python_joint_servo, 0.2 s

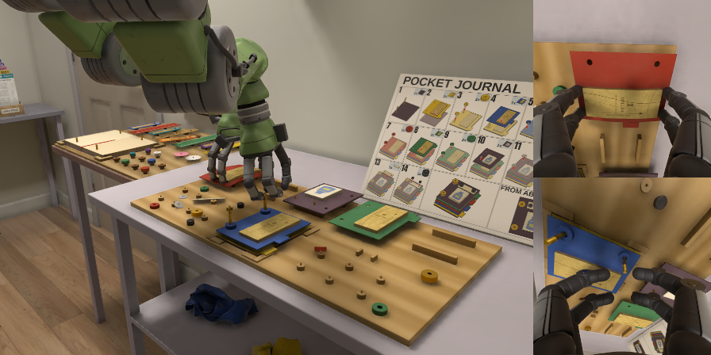R joints -38 3 38 51 128 117 151, 467 36 868, 10 -20 -97, 89 46 0, 27, tips 18 -22 131, 18 21 131, -18 19 130, -18 -19 130. L joints 9 28 3 58 35 -108 -153, 580 274 838, 0 0 -100, 100 1 0, 111, tips 18 64 147, 18 -63 146, -18 -63 146, -18 63 146. Torso joints 818. Base. Camera -100 -529 1183, 66 68 -33, 71 -70 -2
right.servo_j([-0.668, 0.058, 0.668, 0.894, 2.237, 2.035, 2.639])
right.gripper.move(0.027)
right.move_thumb(0.018, -0.022, 0.131)
right.move_index(0.018, 0.021, 0.131)
right.move_middle(-0.018, 0.019, 0.130)
right.move_ring(-0.018, -0.019, 0.130)
left.servo_j([0.151, 0.495, 0.052, 1.009, 0.607, -1.888, -2.676])
left.gripper.move(0.111)
left.move_thumb(0.018, 0.064, 0.147)
left.move_index(0.018, -0.063, 0.146)
left.move_middle(-0.018, -0.063, 0.146)
left.move_ring(-0.018, 0.063, 0.146)
torso.move(0.818)
base.move(0.000, 0.000, 0.000)

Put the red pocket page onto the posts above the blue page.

right.servo_j([-0.648, -0.095, 0.796, 0.994, 2.216, 2.051, 2.329])
right.gripper.move(0.028)
right.move_thumb(0.018, -0.023, 0.131)
right.move_index(0.018, 0.022, 0.131)
right.move_middle(-0.018, 0.021, 0.130)
right.move_ring(-0.018, -0.022, 0.131)
left.servo_j([0.149, 0.492, 0.053, 1.012, 0.606, -1.888, -2.675])
left.gripper.move(0.109)
left.move_thumb(0.018, 0.063, 0.148)
left.move_index(0.018, -0.062, 0.147)
left.move_middle(-0.018, -0.059, 0.147)
left.move_ring(-0.018, 0.059, 0.147)
